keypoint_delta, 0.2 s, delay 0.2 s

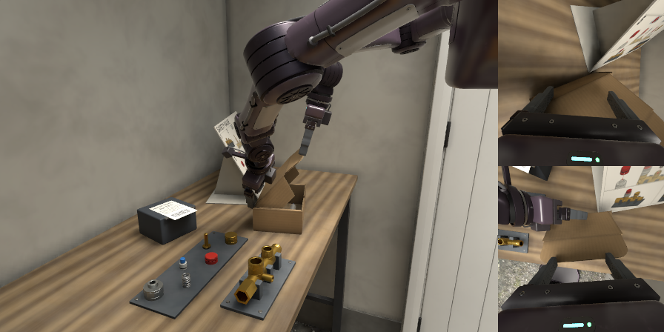R 153 212 920, -25 97 5, 21 0 98, 93. L 25 337 917, 4 78 62, 46 -57 68, 104. Base. Camera 1276, -1 28 96, 100 2 0

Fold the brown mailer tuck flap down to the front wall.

R520517495469488501471489510 L499500500 B500500500
